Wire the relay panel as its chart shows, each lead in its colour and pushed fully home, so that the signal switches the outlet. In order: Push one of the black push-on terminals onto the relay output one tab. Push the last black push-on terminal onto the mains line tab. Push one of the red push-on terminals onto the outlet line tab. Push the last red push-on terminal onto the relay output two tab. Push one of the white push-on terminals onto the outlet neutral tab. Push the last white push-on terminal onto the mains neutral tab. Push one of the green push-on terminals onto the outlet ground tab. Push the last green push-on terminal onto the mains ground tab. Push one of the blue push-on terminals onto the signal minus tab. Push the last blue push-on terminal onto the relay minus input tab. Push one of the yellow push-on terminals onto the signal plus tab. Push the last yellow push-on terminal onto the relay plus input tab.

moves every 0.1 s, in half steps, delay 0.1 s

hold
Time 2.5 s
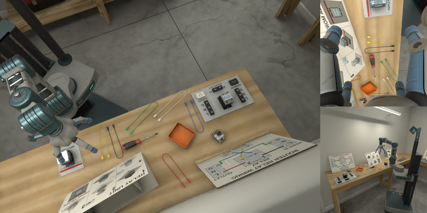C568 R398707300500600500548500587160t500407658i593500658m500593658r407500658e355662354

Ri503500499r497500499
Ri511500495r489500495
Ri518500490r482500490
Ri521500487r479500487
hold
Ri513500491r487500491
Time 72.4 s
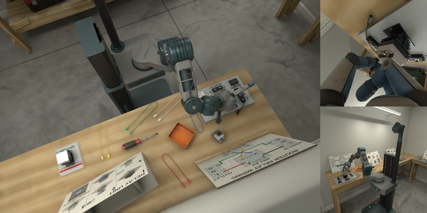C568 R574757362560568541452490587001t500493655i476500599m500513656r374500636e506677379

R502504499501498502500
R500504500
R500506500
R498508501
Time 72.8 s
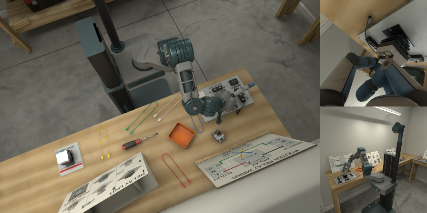C568 R574757361559568542451489586001t500493655i476500599m500513656r374500636e506677378

R500508500
R500508500
R500508500
R501508502
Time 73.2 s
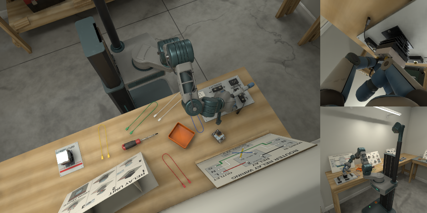C568 R574759361559568542451489586000t500494655i476500599m500513656r374500636e506678377

hold
hold
hold
hold
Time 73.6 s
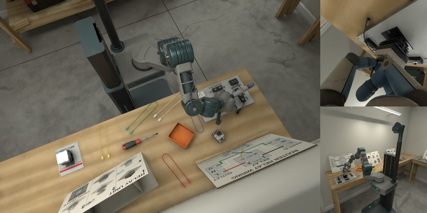C568 R573759361560568542451489586000t500495654i476500599m500514656r374500636e506678377

hold
R501506502
R501510502
R501512502
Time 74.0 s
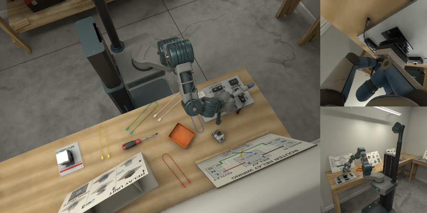C568 R573759361560568542451489586000t500495654i476500599m500514656r374500636e506678377

R501514502
R501518502t500494505
R503520500t500494506
R503520500
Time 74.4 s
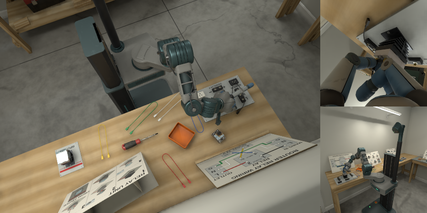C568 R573760361560568543451489586001t500494655i476500599m500514656r374500636e506678376

Rt500498503
R503514495t500503500
R503508495t500508496
R503506495498502501500t500509493
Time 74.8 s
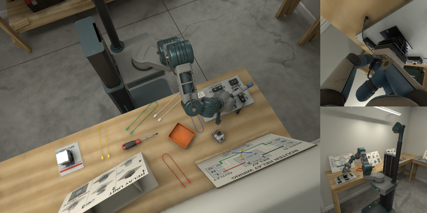C568 R573760362560568543450489586004t500487661i476500599m500510654r374500636e506679376

Rt500507494
Rt500506494
Rt500510492
Rt500513491
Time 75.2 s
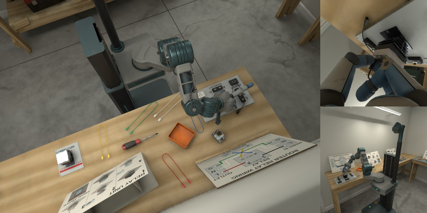C568 R573760362560568543451488586002t500489658i476500599m500510654r374500636e506678377

R503504495t500515491
R502502496t500517492
R502500496t500515494
Rt500513496
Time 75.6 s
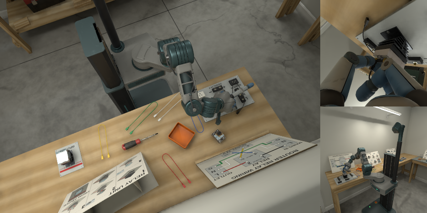C568 R573760362560568543451489586001t500491656i476500599m500511654r374500636e506678377

Rt500514495
hold
Rt500513493
Rt500497498m500506500
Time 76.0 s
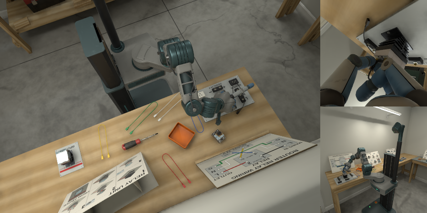C568 R573760361560568542451489587000t500493659i476500599m500512655r374500636e506678377

Rt500491500
Rt500491499m500506499
Rt500490499m500506499
Rt500494501m500506499
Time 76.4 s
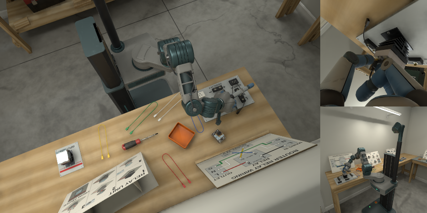C568 R574760361560568542451489587011t500486658i476500599m500516655r374500636e506678377

Rt500497501m500504501
Rm500501503
Rm500498502
Rm500498502
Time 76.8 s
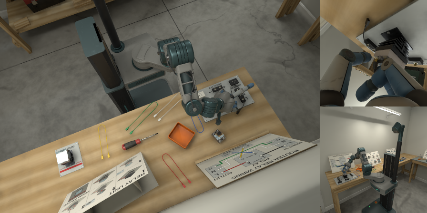C568 R574760361560568542451489587023t500480658i476500599m500522655r374500636e506678377

Rm500498502
Rm500497501
Rm500497501
Rm500497500
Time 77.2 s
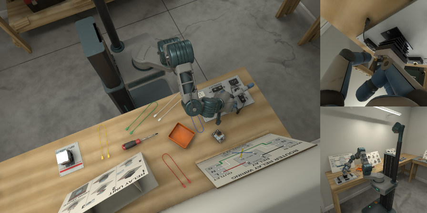C568 R573760361560568543451489586021t500481658i476500599m500520658r374500636e506678377

Rm500497499
Rm500498498
Rm500501498
Rm500504499
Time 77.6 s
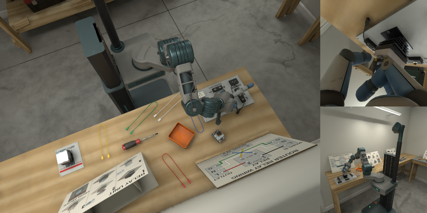C568 R573759362560568543451489586020t500481658i476500599m500519658r374500636e506678377

Rm500504499
hold
hold
Rm500500502
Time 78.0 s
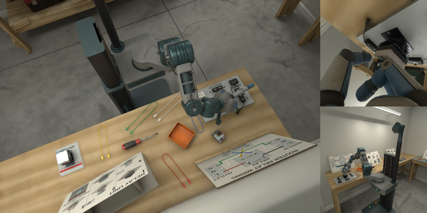C568 R574760361560568542451489587022t500481658i476500599m500522656r374500636e506678377

Rm500496501
Rm500494501
Rm500494501
Rm500494500
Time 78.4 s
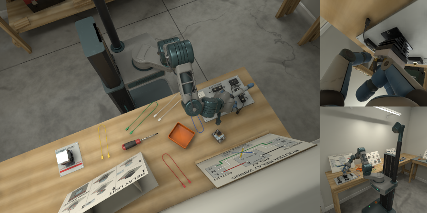C568 R573760362560568543451489586021t500481658i476500599m500520657r374500636e506678377

Rm500495499
Rm500497498
Rm500502499
Rm500506500
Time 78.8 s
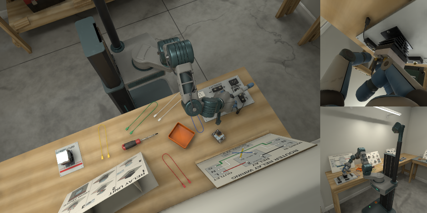C568 R573759362559568543451489586018t500481658i476500599m500518658r374500636e506678377

Rm500506500
R500502500m500506499
Rm500506500
Rm500504500
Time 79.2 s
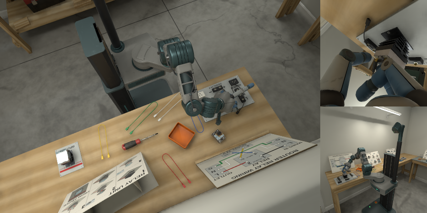C568 R574760361560568543451489587022t500481658i476500599m500521656r374500636e506678377

Rm500500501
Rm500494501
hold
Rm500494501
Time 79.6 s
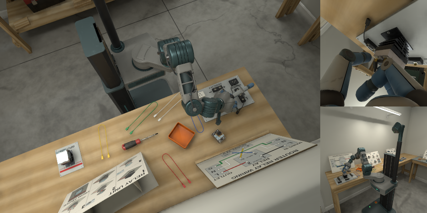C568 R574760362560568542451489587024t500481658i476500599m500523657r374500636e506678377

Rm500493500
Rm500492499
Rm500493497
Rm500496497
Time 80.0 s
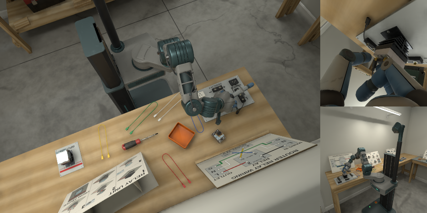C568 R573759362560568543451489586020t500481658i476500599m500519659r374500636e506678377

Rm500503499
Rm500506500
Rm500506500
Rm500507500
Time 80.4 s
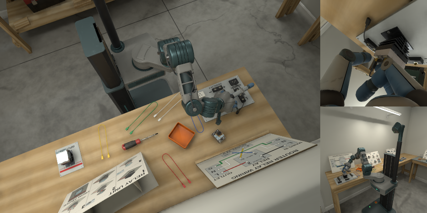C568 R574760362560568543451489587019t500481658i476500599m500518656r374500636e506678377

Rm500507501
hold
Rm500502502
Rm500495501
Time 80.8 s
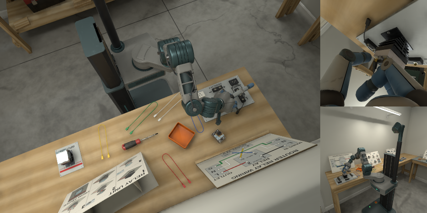C568 R574760361560568542451489587025t500481658i476500599m500524656r374500636e506678377

Rm500494501
Rm500494501
Rm500492500
Rm500491498
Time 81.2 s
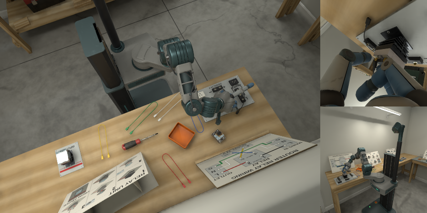C568 R573759362560568543451489586022t500481658i476500599m500521658r374500636e506678377

Rm500491496
Rm500497497
Rm500503499
Rm500506500
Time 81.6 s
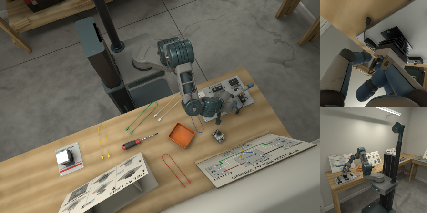C568 R574760362559568543451489586016t500481658i476500599m500516657r374500636e506678377

Rm500506500
Rm500508500
Rm500508501
Rm500507503
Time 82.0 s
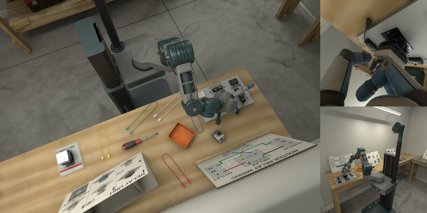C568 R574760361560568542451489587021t500481658i476500599m500521656r374500636e506678377

Rm500501503
Rm500494501
hold
Rm500493500
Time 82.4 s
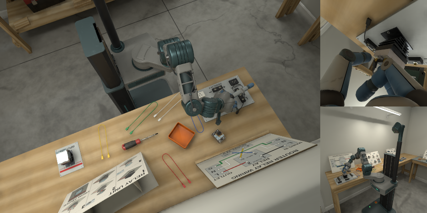C568 R573760361560568543451489587025t500481658i476500599m500524658r374500636e506678377

Rm500491498
Rm500490497
Rm500490495
Rm500495497
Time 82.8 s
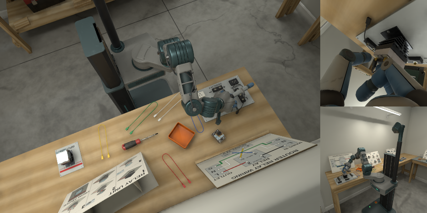C568 R573759362559568543451489586019t500481658i476500599m500518658r374500636e506678377

Rm500502499
Rm500506500
Rm500507500
Rm500509501
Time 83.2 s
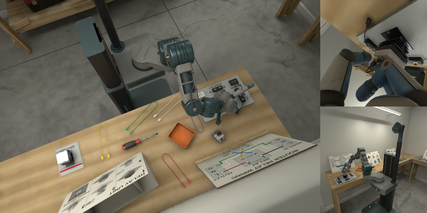C568 R574760361560568542451489587016t500481658i476500599m500516655r374500636e506678377

Rm500511503
Rm500509504
Rm500501503
R501500502495500504500m500494501
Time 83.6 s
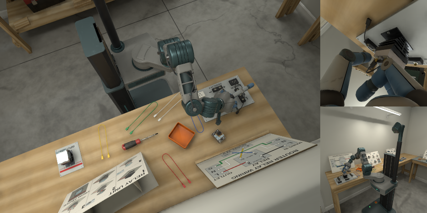C568 R574760361560568542451489587026t500481658i476500599m500525657r374500636e506678377

R502500503492502509500
R507500505485502517500m500492500
R508500504479502525500m500490498
R509500505474504528500m500489496
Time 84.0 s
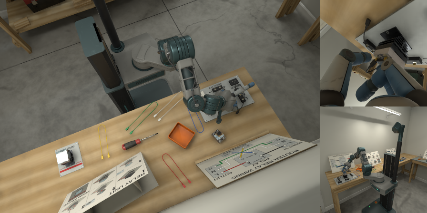C568 R574759362555574538452491587023t500481658i476500599m500522659r374500636e508676382

R511502507471506531500m500490495
R509502505471504531500m500496497
R509500505469504532500m500503499
R509498505469504532500m500508501
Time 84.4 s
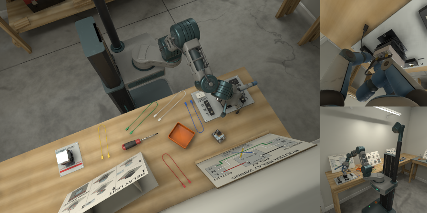C568 R575759363539590522456497590013t500481658i476500599m500513654r374500636e512671397

R509498508469504532500m500510502
R507498509471504528500m500513504
R507498509473504527500m500514505
R506500508479502522500m500510505
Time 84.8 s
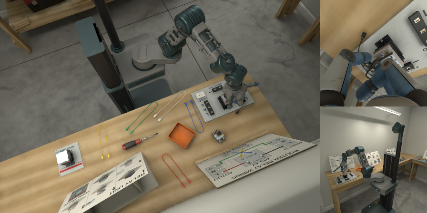C568 R576759363519598502458507590019t500481658i476500599m500519654r374500636e518669411

R505502506486502514500m500505504
Rm500500502
R500504503497500502500m500497502
Rm500496501
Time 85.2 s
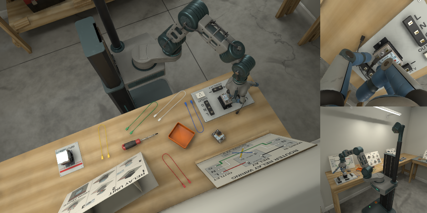C568 R577758364509599491458512590022t500481658i476500599m500521657r374500636e521669416

hold
hold
R502508496m500501501
R503508495m500505501
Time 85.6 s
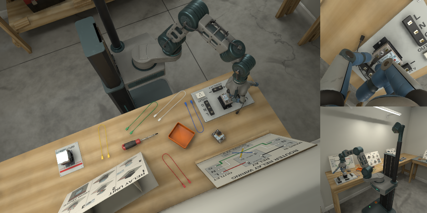C568 R577758364508599491458512590017t500481658i476500599m500517657r374500636e521669416

Rm500508501
R502508496m500506500
Rm500507500
Rm500508502
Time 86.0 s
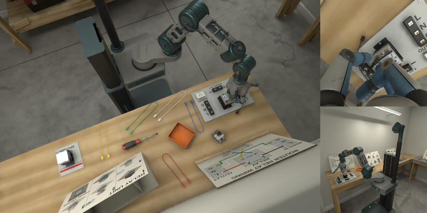C568 R577758364508599491458512590019t500481658i476500599m500519656r374500636e522669416

Rm500509504
Rt500510499m500494500
hold
Rm500494500
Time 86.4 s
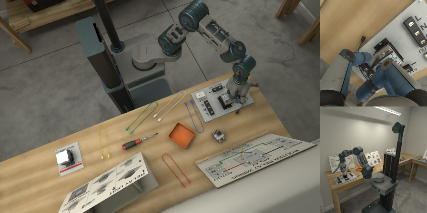C568 R577759364508599491458512590018t500482658i476500599m500520655r374500636e522669416

Rt500503500
Rm500498500
Rt500501500m500497500
Rm500496500
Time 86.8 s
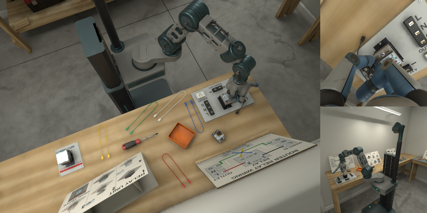C568 R577759364508599491458512590005t500490658i476500599m500513655r374500636e522669416

Rt500502499m500496500
Rt500503499m500496500
Rt500504498
hold
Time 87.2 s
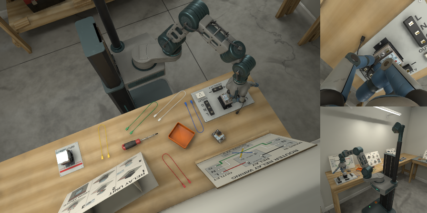C568 R577759364508599491458512590003t500490658i476500599m500511655r374500636e522669416

Rt500505497
Rt500505497
Rt500505496
R502504499t500505497
